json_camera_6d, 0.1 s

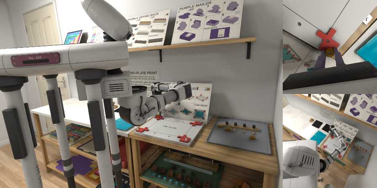R 131 160 1388, 7 97 23, -97 13 -22, 27. Base. Camera 1326, -7 -97 -23
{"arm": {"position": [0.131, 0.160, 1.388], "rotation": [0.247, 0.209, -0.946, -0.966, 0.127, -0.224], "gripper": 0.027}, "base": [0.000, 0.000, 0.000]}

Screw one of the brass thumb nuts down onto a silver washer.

{"arm": {"position": [0.131, 0.160, 1.385], "rotation": [-0.223, 0.233, -0.947, -0.972, 0.019, 0.233], "gripper": 0.018}, "base": [0.000, 0.000, 0.000]}
